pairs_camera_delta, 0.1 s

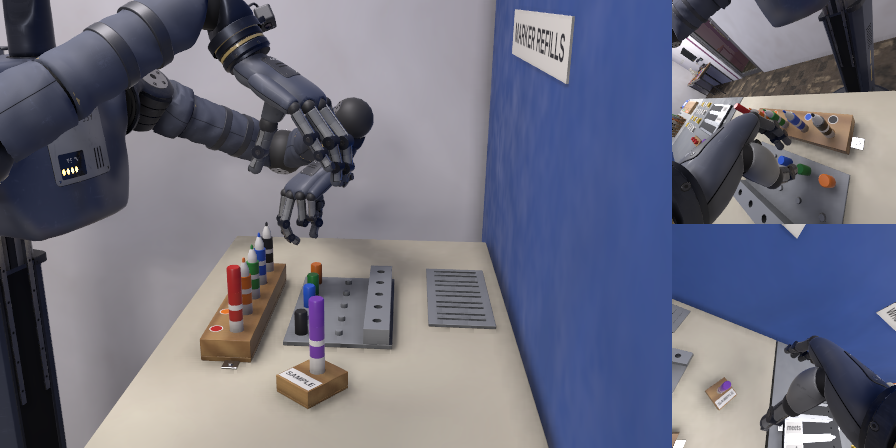R -44 -66 841, 1 95 31, 92 12 -38, 96, tips 15 -12 123, 21 106 124, 4 106 125, -13 107 122, -28 104 102. L -58 17 1254, 1 96 29, 76 -19 62, 29, tips 15 -24 125, 23 -69 125, 7 -69 125, -10 -40 66, -22 -39 59. Base. Camera 517, -1 -95 -31

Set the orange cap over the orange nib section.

R: position x=+0 y=+0 z=+0 | L: position x=+14 y=+14 z=+35 rotation rx=+0.5 ry=+0.0 rz=+0.0 grip=+1 thumb thumb_x=+0 thumb_y=+0 thumb_z=+0 index index_x=+0 index_y=+0 index_z=+0 middle middle_x=+0 middle_y=+0 middle_z=+0 ring ring_x=+0 ring_y=+0 ring_z=+0 little little_x=+0 little_y=-1 little_z=+0 | base forward=+0 left=+0 turn_left=+0.0
